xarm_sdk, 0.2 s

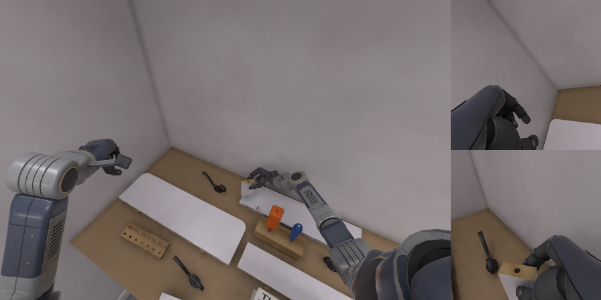R 583 -225 975, 5 66 -75, 100 -5 2, 15, tips 12 31 124, 19 60 125, 5 61 125, -10 43 56, -22 42 51. L 516 212 1287, 26 -1 -97, -97 0 -26, 10, tips 15 -29 125, 16 -64 125, 6 -44 74, -10 -41 66, -21 -39 59. Base. Camera 114 -16 1706, 69 -14 -71, -20 -98 0
right.set_servo_cartesian([583.3, -225.3, 975.4, 178.4, -41.6, 88.2])
right.set_gripper_position(129)
right.move_thumb(11.7, 30.7, 123.7)
right.move_index(18.8, 59.9, 125.2)
right.move_middle(5.1, 60.5, 124.9)
right.move_ring(-10.0, 42.7, 55.8)
right.move_little(-21.8, 41.8, 50.8)
left.set_servo_cartesian([516.5, 211.6, 1287.4, -165.1, -0.3, -90.1])
left.set_gripper_position(84)
left.move_thumb(15.2, -29.5, 124.6)
left.move_index(15.5, -64.4, 125.4)
left.move_middle(6.4, -43.5, 74.1)
left.move_ring(-9.6, -40.7, 65.6)
left.move_little(-21.0, -39.2, 59.2)
base.move(0.0, 0.0, 0.0)

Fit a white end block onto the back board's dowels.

right.set_servo_cartesian([583.5, -225.4, 969.5, 178.4, -41.6, 88.2])
right.set_gripper_position(0)
right.move_thumb(17.3, 66.8, 106.7)
right.move_index(19.9, 37.5, 115.3)
right.move_middle(5.0, 45.3, 117.7)
right.move_ring(-10.1, 43.0, 55.6)
right.move_little(-21.5, 41.8, 50.7)
left.set_servo_cartesian([516.5, 211.4, 1287.3, -165.1, -0.3, -90.1])
left.set_gripper_position(85)
left.move_thumb(15.9, -29.3, 124.6)
left.move_index(15.4, -64.3, 125.3)
left.move_middle(6.4, -43.6, 73.9)
left.move_ring(-9.6, -40.4, 64.8)
left.move_little(-21.6, -39.6, 58.9)
base.move(-0.1, 0.1, 0.0)
